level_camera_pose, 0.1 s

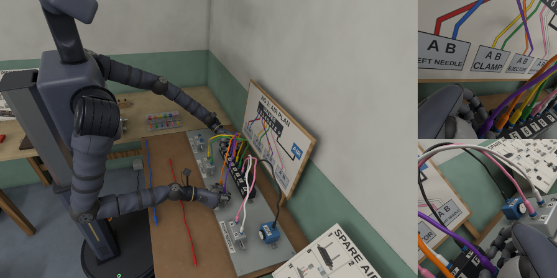R 104 765 599, 72 30 63, 67 -5 -74, 9, tips 18 30 106, 18 64 108, 7 44 69, -10 41 61, -22 40 55. L 149 754 836, 9 50 -86, -100 4 -8, 9, tips 18 -30 106, 18 -64 108, 7 -43 69, -10 -42 61, -22 -40 55. Base. Camera 843, 3 63 78, 100 -4 0
R526691400572530563567495426009t500500500i500500500m500500500r500500500l500500500 L537689459509550414400504492009t500500500i500500500m500500500r500500500l500500500 B500500500

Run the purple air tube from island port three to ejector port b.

R523690397571531563568494427011t500499500i500502500m500500504r500499503l500500503 L536685465509551414400504492011t500501500i500499500m499500504r500501506l501502503
